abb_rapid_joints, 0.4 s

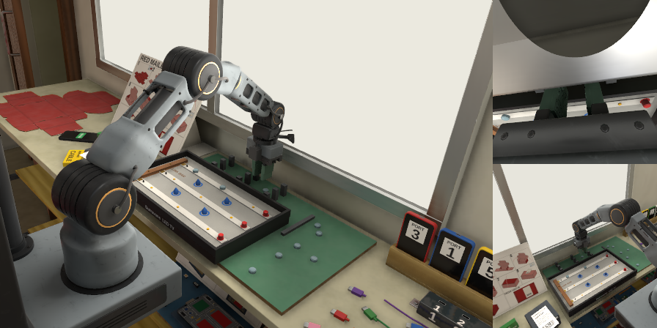R joints -9 48 77 0 55 9, 604 86 82, 0 0 -100, 0 -100 0, 24. Torso joints 538. Base. Camera -227 -667 698, 63 62 -47, 72 -69 6
MoveAbsJ [-9.0,47.8,77.5,-0.1,54.9,8.7], vmax, fine, tool0;
g_MoveTo 24.0;
Set_torso [537.9];
Set_base [0.0,0.0,0.0];

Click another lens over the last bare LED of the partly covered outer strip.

MoveAbsJ [-8.6,49.0,76.1,-0.2,54.8,8.5], vmax, fine, tool0;
Set_base [-0.1,0.0,0.0];
